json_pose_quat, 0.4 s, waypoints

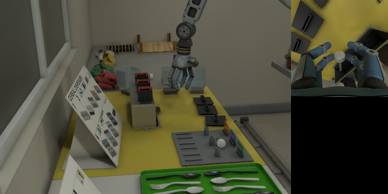R 728 -137 137, 12 0 -99, 80 59 10, 40, tips 18 -28 147, 18 28 146, -18 21 146, -18 -21 146. Base. Camera 973 1463 649, -5 -94 -33, -100 7 -4
{"arm": {"position": [0.728, -0.137, 0.137], "rotation": [0.054, 0.450, 0.891, 0.026], "gripper": 0.040, "thumb": [0.018, -0.028, 0.147], "index": [0.018, 0.028, 0.146], "middle": [-0.018, 0.021, 0.146], "ring": [-0.018, -0.021, 0.146]}, "base": [0.000, 0.000, 0.000]}

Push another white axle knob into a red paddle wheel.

{"arm": {"position": [0.722, -0.169, 0.155], "rotation": [0.072, 0.107, 0.992, 0.005], "gripper": 0.041, "thumb": [0.018, -0.027, 0.147], "middle": [-0.018, 0.010, 0.142], "ring": [-0.018, -0.009, 0.142]}}
